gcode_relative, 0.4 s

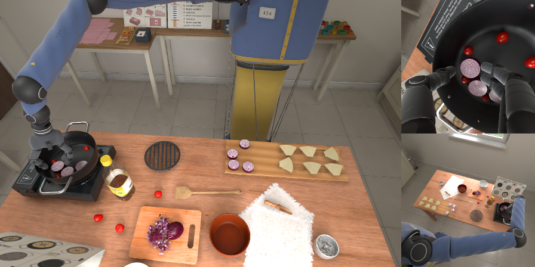R 804 -867 156, 17 -18 -97, -69 68 -25, 55, tips 0 -39 177, 15 37 178, -15 40 178. Base. Camera 1222 -150 970, -63 -13 -77, -17 98 -3

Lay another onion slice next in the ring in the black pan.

G91 G1 X-15.3 Y44.0 Z59.9 A0.9 B-0.2 C-2.2 S55.0
M100 (middle) 0.0 -1.7 0.3
